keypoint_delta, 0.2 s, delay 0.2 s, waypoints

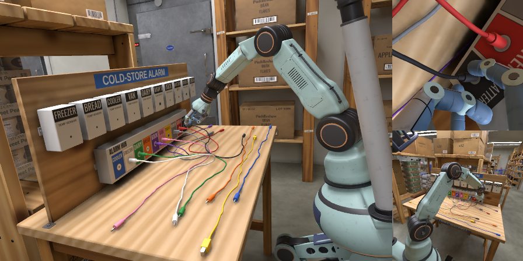R -51 303 1255, -54 82 20, -77 -58 28, 33, tips 0 29 103, 20 11 147, -19 11 146. Base. Camera 371, -2 26 97, 100 8 0

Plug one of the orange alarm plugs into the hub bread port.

R519468489508502510506496523t500500500i500500500m500500500 B500500500
